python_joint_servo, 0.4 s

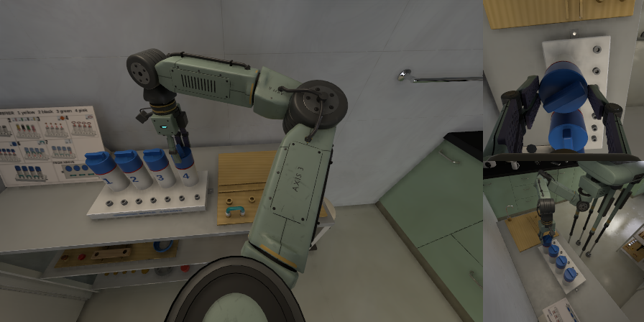R joints 37 115 -78 103 117 -95 166, 656 160 193, 0 0 -100, -100 9 0, 65. Torso joints 615. Base. Head -5 45. Camera 237 -7 547, 71 -6 -71, -9 -100 0
arm.servo_j([0.638, 2.001, -1.361, 1.801, 2.034, -1.661, 2.894])
arm.gripper.move(0.065)
torso.move(0.615)
base.move(0.000, 0.000, 0.000)
head.move(-0.087, 0.784)

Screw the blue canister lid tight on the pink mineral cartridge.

arm.servo_j([0.637, 2.003, -1.363, 1.802, 2.035, -1.658, 2.903])
arm.gripper.move(0.079)
